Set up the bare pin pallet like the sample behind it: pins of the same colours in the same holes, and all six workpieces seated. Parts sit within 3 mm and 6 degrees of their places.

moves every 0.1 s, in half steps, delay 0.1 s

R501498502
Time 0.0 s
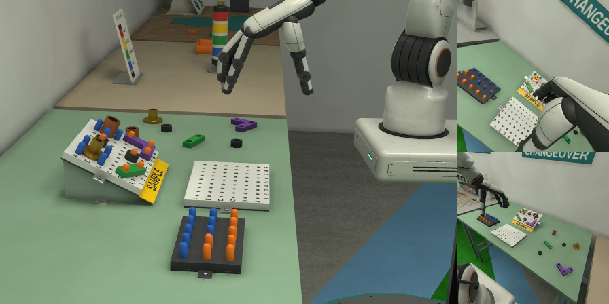C518 R526587631499600500400499497137t521485675i530648677m506649678r482650673l460647646e627497711

Ri499500500m500497500
Ri497500500m500473498r500485502l500497502
R499500502i494500500m501438479r501441491l502469509
Ri493500499m502425446r502417458l509424494
Rm503448440r503433425l510415454
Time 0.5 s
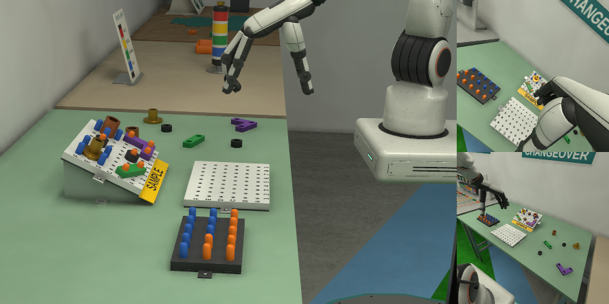C518 R526587631500600500400500497126t521485675i526648677m506614673r482623674l461636651e627497711

Rm502479459r502471437l506449436
Rm501496485l501487453
Rm500499491l500502483
Rr501500497l501500495
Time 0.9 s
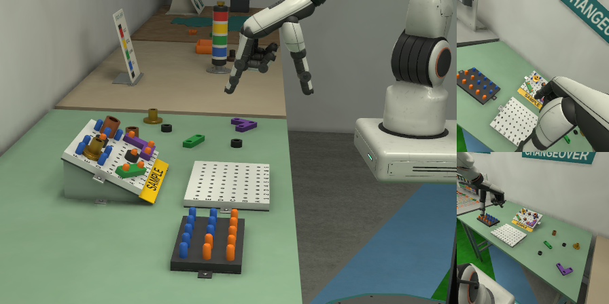C518 R526587631500600500400499497098t521484675i522643678m509562611r485557596l469554591e627497711

R500496500l501500497
R500492500500502500500l501500497
R498496493500506500500
R494508484500508500500i500501500l500501498
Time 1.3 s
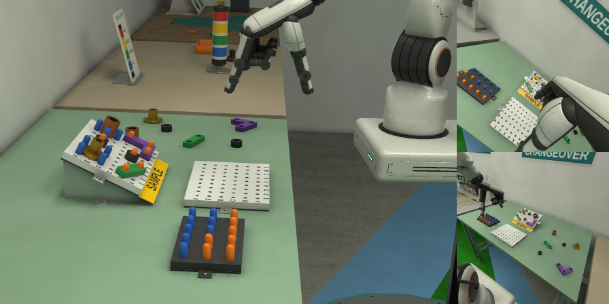C518 R526587630500600500400500498097t521484675i522643678m509562606r486557594l470554587e626497711

R490516476500510500500t500506501i500496500
R490520472500510500500t500511501i500490500
R488520469500510500500t500514501i500488500
R489520467500510500500t500513500i500489500
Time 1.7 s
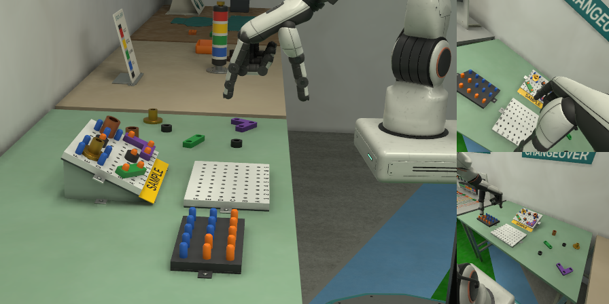C518 R524590625500600500400500505088t522491676i522637678m509562606r486557594l470555585e622497705

R489518466499508502500t500512500i500488500
R489520466499510502500t500512500i500489500
R487520465500510500500t500513500i500489500
R487518465498510499500t500511500i500488500
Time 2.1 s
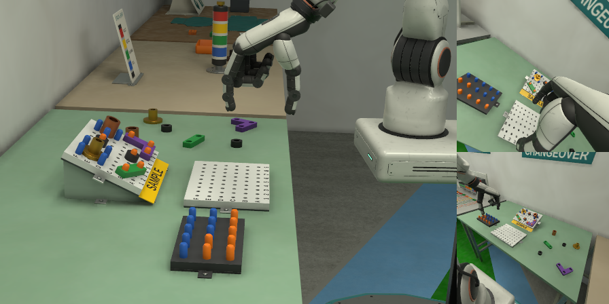C518 R521594618499600500401499512063t522507677i522621678m509562606r486557594l470555585e615497697

R487518467498510499500t500510500i500488500
R487520467500510500500t500510500i500488500
R487520465499508502500t500510500i500488500
R489518466499508502500t500510500i500488500
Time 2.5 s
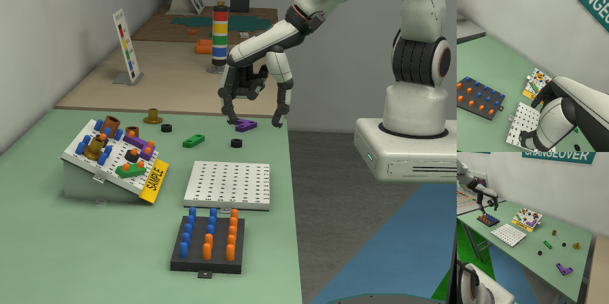C518 R518599609500600500402500521039t522523677i522605678m509562606r486557594l470555585e607500685

R489518466500510500500t500510500i500487500
R489520466498510499500t500510500i499494500
R489522467498510499500t500511500i500494500
R488522469499510502500t500510500
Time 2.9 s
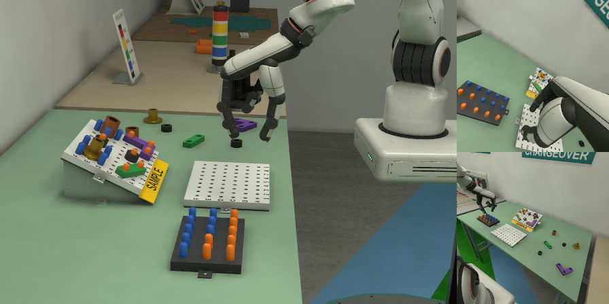C518 R515603602500600500404500527022t522534677i522592679m509562606r486557594l470555585e603503678

R490524470499510502500t500505499i501489498m500500498r499501498l501500498
R490528470500508500500t500501500i500498500m500500499r499500500l501500500
R491528474500508500500t500502499i500497499
R491530474498510499500t501511497i501492497m500500497r500500497l500501498
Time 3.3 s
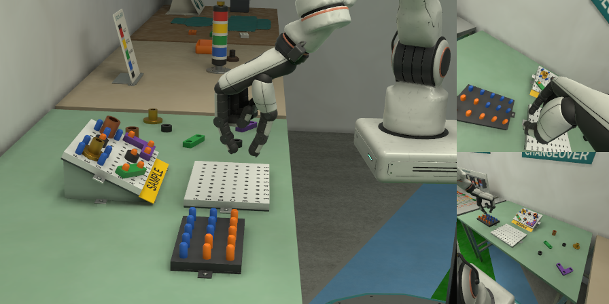C518 R512610594500600501406500535010t522543676i523585678m509562604r486557593l470555584e598510667

R494532477498510501500t499502500i499503500m500500501r500501500l500501500
R495534482499508502500t499498501r500500501
R496534486500510500500l500499501
R495534488500510500500
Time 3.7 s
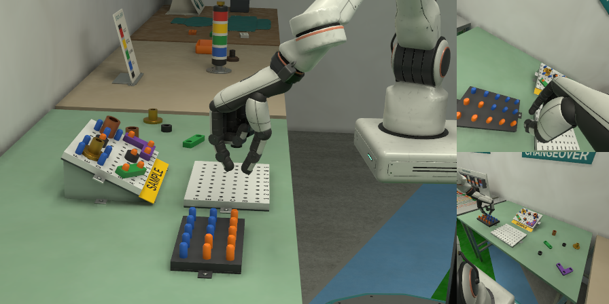C518 R511618589500600500409500542008t521546676i522587678m509562605r486557594l470556585e594515660

R497530491500510500500
R499528496500510500500l501500500
R501524498498510501500
R501522498498510501500
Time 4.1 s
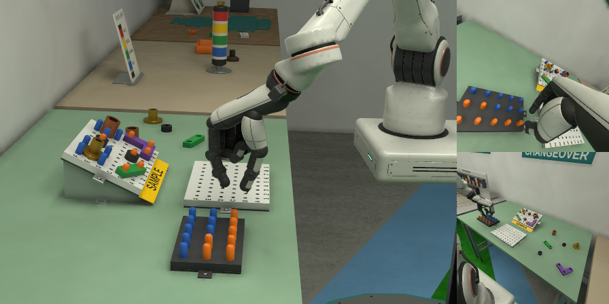C518 R510624587500600501412500548009t521545676i522587678m509562606r486557594l469555584e592519657

R500520500500508500500
R501520502500506500500i500501500
R501516502500504500500
Rm499500500
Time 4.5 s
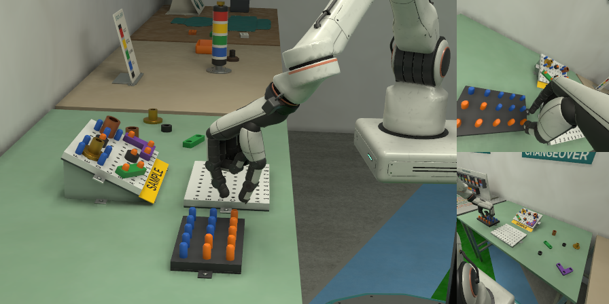C518 R510629586500600500415500553009t521544676i522588678m509562606r486557594l470555584e590521654

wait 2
Ri500501500
hold
Ri500501500
R503496505
Ri500501500
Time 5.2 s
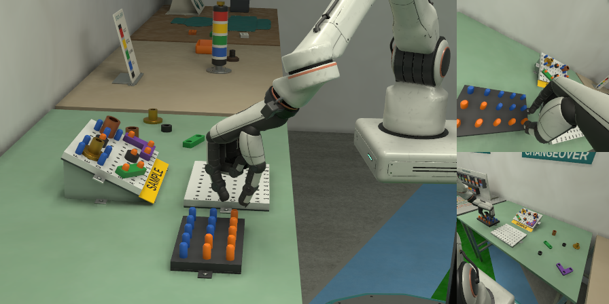C518 R510630586500600500416500554009t521544676i523587678m508562606r486557594l470555584e590522653

Rm499500500
Ri500501500
hold
R501502502i501501501m499499499
R503522503
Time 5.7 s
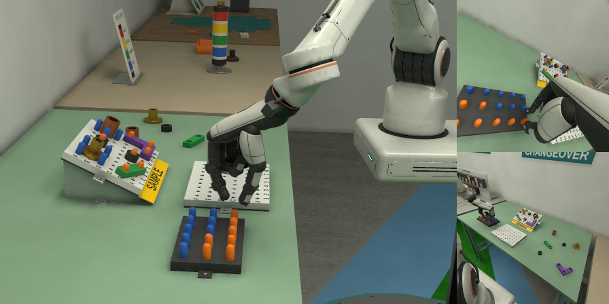C518 R510630587500600500416500554009t521544676i523587677m507562606r486557594l470555584e590522654

R503540505t500502500i501500500
R503540505t500504500i501496500m499500500
R501524502
R502508501t500504500i500497500
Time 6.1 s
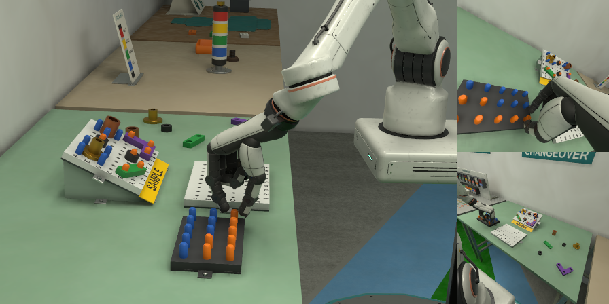C518 R510637587500600500416500554007t521546676i525586678m506562606r486557594l470555584e589524652

Rt500503500i500496500
Rt500503500i500496500
R501492502t500501500i500499500
R501476502t500503499i499498499m501500499r500500499l500500499
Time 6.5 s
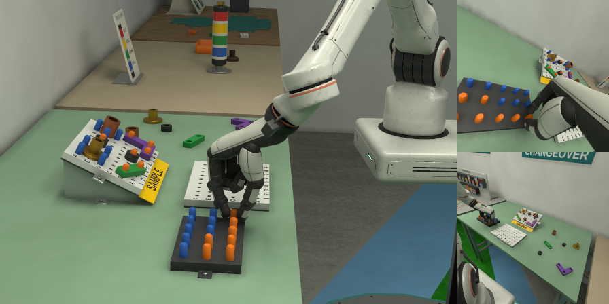C518 R510638587500600500416500554001t521550677i525582679m506562606r486557594l470555584e589524651

R500458506t501507498i500495498m501499495r500500496l501501497
R501436519i500494498m501499495l501501496
R503428540t501507498i500493498m501500495r500500496l501501496
R504448572m501500495r500500496l501501496
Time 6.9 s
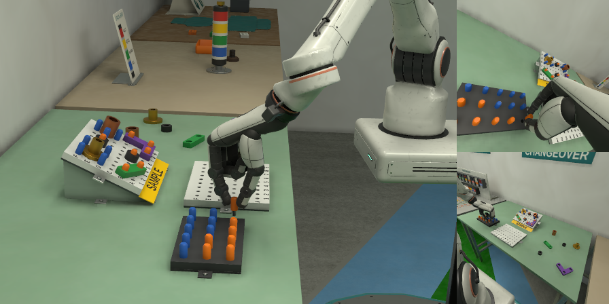C518 R510628590500600500416500554000t521551676i525582678m507561601r486557590l470556581e592518658

R504476599t501508498i500492497r500501496
R504492612m501500496r500501496l500501497
R504496612i500493498m501500496r500501496l500501497
R504498612m501500496r500501496l500501497
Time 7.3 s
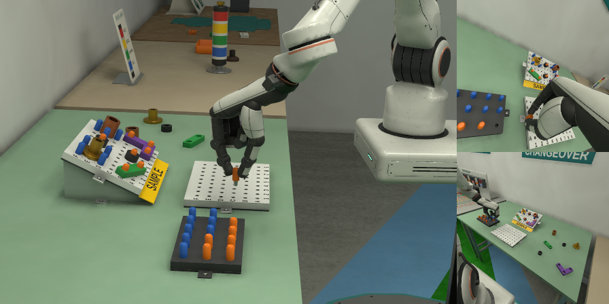C518 R511623610500600499416500554000t521551676i524581678m509562596r486557585l470558577e597508672

R503498609m500500496r500501496l500501497
R502498611
R503498609t500507498m500501497r499502498l500501498
R505498610
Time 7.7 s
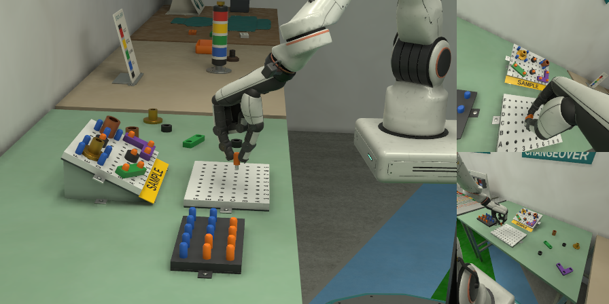C518 R511623631500600499415501553000t521551676i523582678m509562592r486558581l469559573e601502683

R505498610i501492497m500502498r499502499
R503502609
R502510605
R503522588
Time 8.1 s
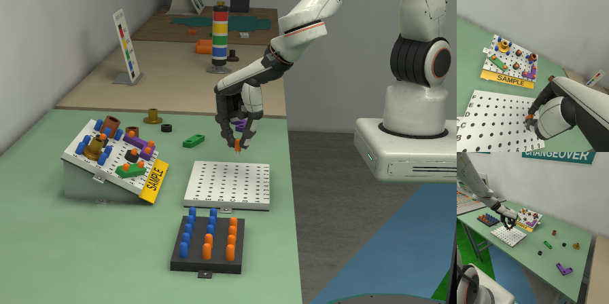C518 R512623658500600499415501553000t521551676i523581678m509564589r485560580l469559572e610498697

R502532570
R501538540
R501536517
R501520504
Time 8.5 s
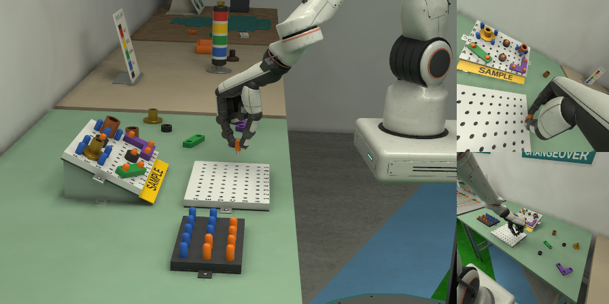C518 R513631670500600499416501554000t520551676i523581678m509564589r485560580l469559572e609498698

hold
hold
hold
R499508498
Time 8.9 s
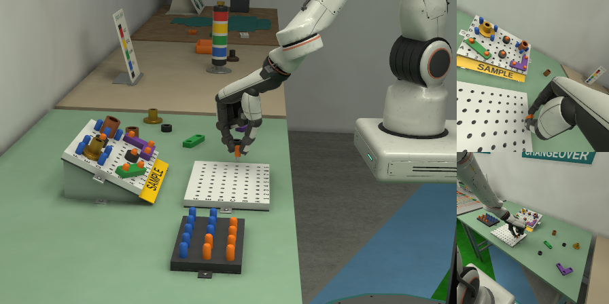C518 R512632670500600500416500554000t520551676i523581678m509564589r485560580l469559572e608498697

R497514495
R499512496
R501504498
R502504501
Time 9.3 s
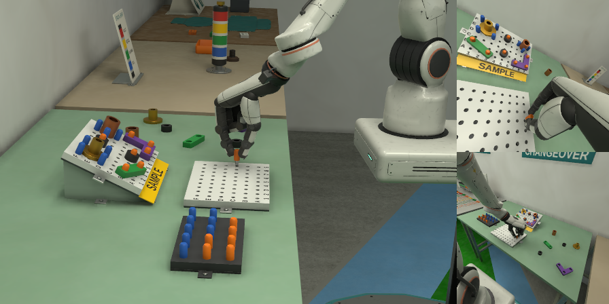C518 R512634669500600500416500554000t520551676i523581678m509564589r485560580l469559572e606499696

R501506502
R499508502
R499508502t500507498r500501499
hold
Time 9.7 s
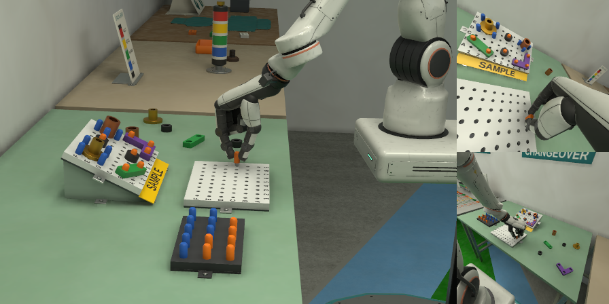C518 R512636669500600500416500554000t520551676i523581678m509564589r485560580l469559572e605499695

hold
hold
R501502502
R501506502t500505498i500494498
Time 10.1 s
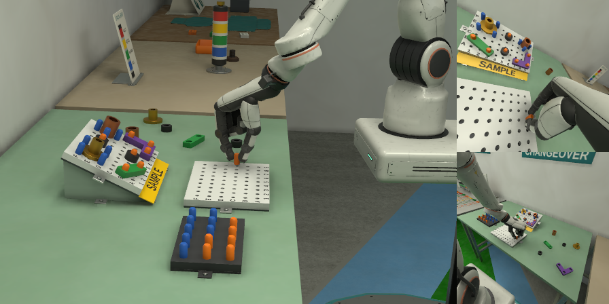C518 R512637669500600500416500554000t520551676i523581678m509564589r486561579l469559572e604499695

R501508502t500502500i500498500
R502506501t500499500i500501500
R502504501i500501500
R501498502t500499500i500502500
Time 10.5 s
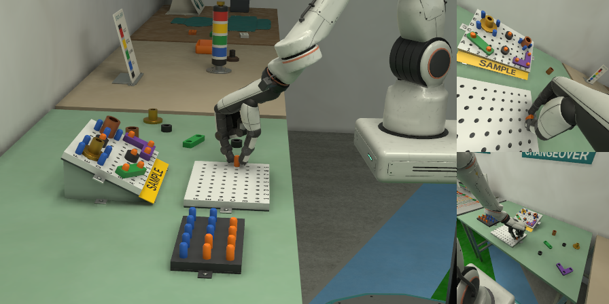C518 R512638669500600500416500554003t519550676i523582678m509564589r486561579l469559572e603499694

R499480502t501498500i500502500
R501460496
R500444471m500499502r500499502l500499502
R499440441i499502500m500500503
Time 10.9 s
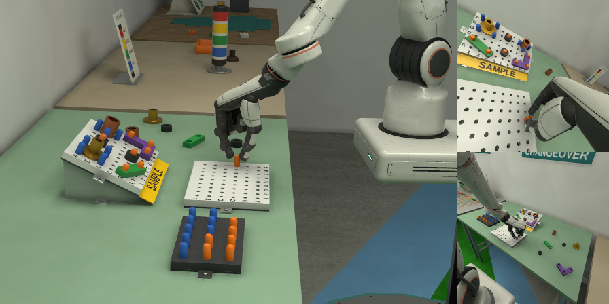C518 R512634669500600500416500554005t520548676i523584678m509564589r486561579l469559572e606499696

R496456413t501499500m500498509r500497508l501497507
R498480395m500499506r500498506l501499504
R498496387m500499509l501498507
R498498387m500500508r500498505l501499506
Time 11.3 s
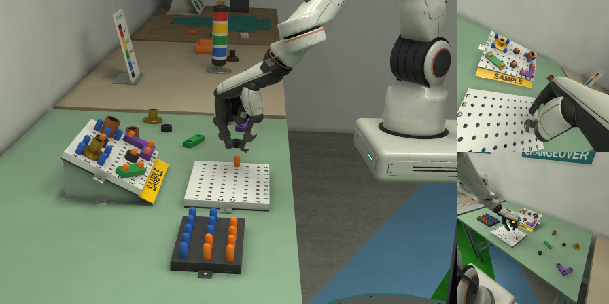C518 R512625652499600500416499554006t521547676i522586678m509562597r486558586l469557578e606499692

R498498387m499500507
R498500389r500500503
R498500387r500500502l501500501
R498498389m500500501r500501502
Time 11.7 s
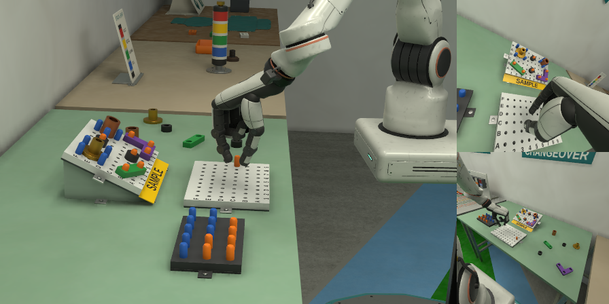C518 R511625624500600501416499554006t521547676i522586678m509562605r486557591l469556584e597506675

R497498391
R498498389r500501501
R499500389r500500501
R499502391
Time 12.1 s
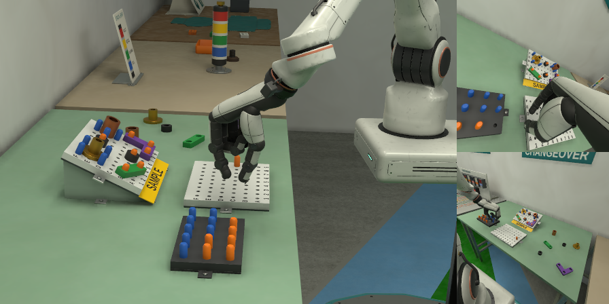C518 R510625603500600501416499554006t521547676i522586678m509562606r486557593l470556584e593513664

R497510403
R499516418
R499524448
R499528475
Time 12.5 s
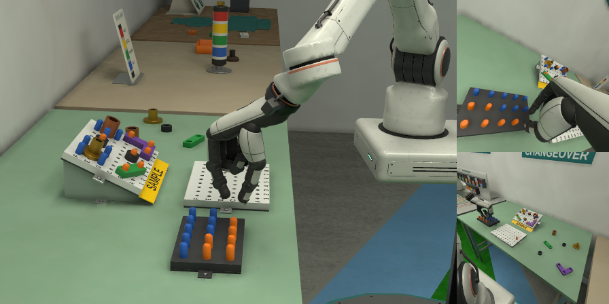C518 R510628579500600501416500554006t521547676i522586678m509562606r486557594l470556584e589527648

R499520496
hold
hold
hold
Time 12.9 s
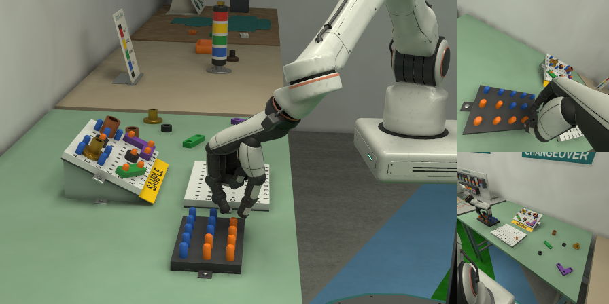C518 R510632577500600500416500554006t521547676i522586678m509562606r486557594l470556584e589529647

hold
R501514502
R501528502t500502500i500498500
R501530502t500504500i500496500
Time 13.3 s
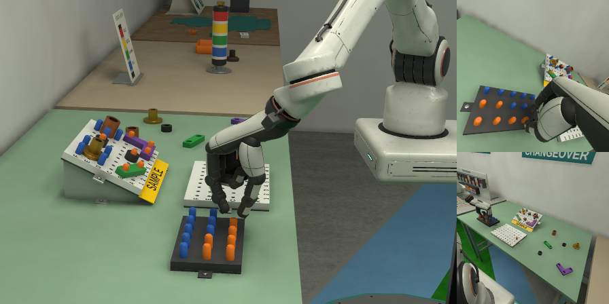C518 R510634577500600500416500554006t521547676i522586678m509562606r486557594l470556584e588530646

R499518502i500496500
Rt500503500i500495500
R501500502t500499500i500499500
Rt501503499i501497499m500500499r500500499l500500499
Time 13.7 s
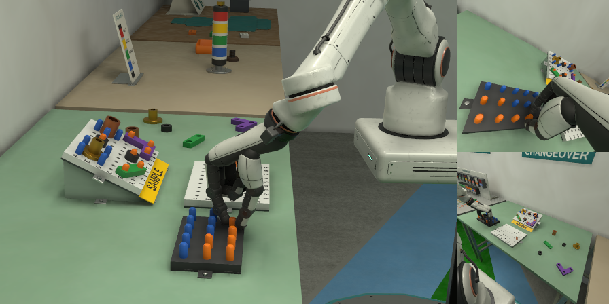C518 R510638577500600500416500554001t521550677i522582679m509562606r486557594l470556584e588531646

R502496501t501508498i501493498m500499495r500500496l500500496
R502480501t501509498i501493498l501500496
R503458505t501509498i501492498m500500495r500500496l501501496
R505436518m500500495r500500496l501501496
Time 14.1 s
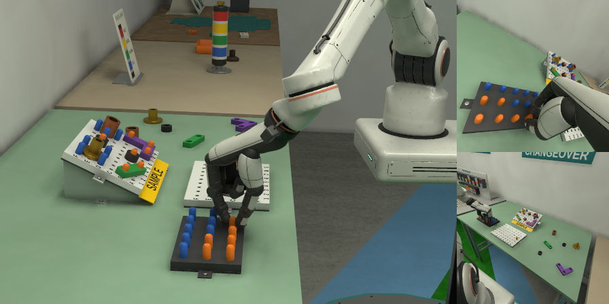C518 R510637577500600500416500554000t521551676i523581678m509561602r486557590l470556581e588530646

R508428538r500500496
R511446570i501492497m500500496r500501496l500501497
R515470598m500500496r500501496l500501497
R518490610
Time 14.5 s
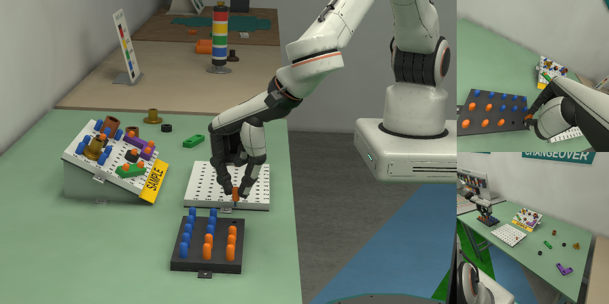C518 R511623588500600500416500554000t521551676i523581678m509562596r486557585l470557576e593517659

R520496610m500500496r499501497l500501497
R521500613
R520498610m500501496r499502498l500501498
R518498610
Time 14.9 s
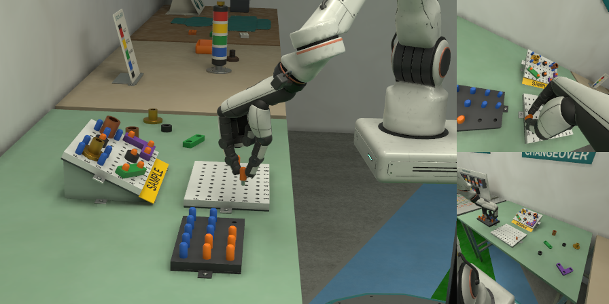C518 R515623611500600499415500553000t521551676i523581678m509562592r486558581l469559573e599506674

R519498612
R520498610m500501499r500502499
R518498610
R518498610
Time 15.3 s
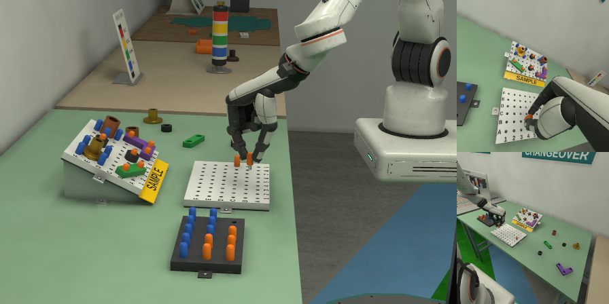C518 R519623632500600499416500554000t521551676i523581678m509563589r486560580l469559572e605501686

R518500608
R518502608
R517510603
R515526584
